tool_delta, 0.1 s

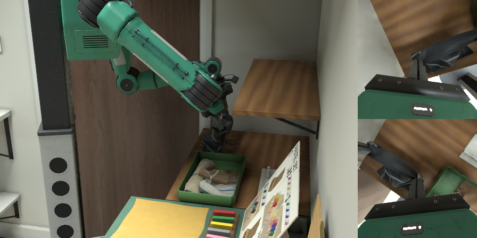R 154 703 1774, 34 92 20, 49 0 -87, 2. L 192 705 1948, 26 97 -6, -71 15 -69, 3. Base. Camera 1629, 0 35 94, 100 1 0

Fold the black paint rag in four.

R503507511500500500501 L505497512500500500501 B500500500
